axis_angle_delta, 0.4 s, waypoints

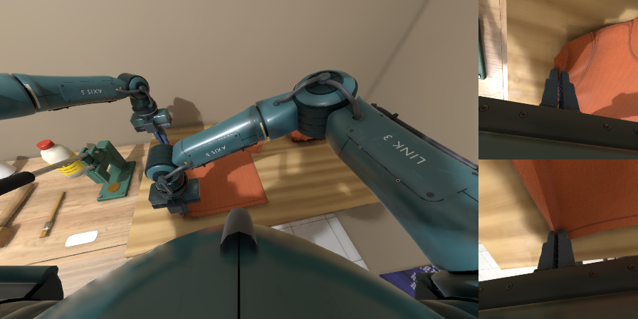R 305 163 828, -1 8 -100, 20 -98 -8, 3. L 558 284 868, 1 -5 -100, 21 -98 5, 4. Base. Head 0 49. Camera 108 0 1277, 66 0 -75, 0 -100 0

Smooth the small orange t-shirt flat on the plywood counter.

right position: -0.7 1.6 2.8; rotation: 0.98 0.21 0.00 7.3; gripper: 0.0
left position: -0.5 0.1 4.6; rotation: -0.97 -0.25 0.01 3.5; gripper: 0.6
base: 0.0 0.0 0.0
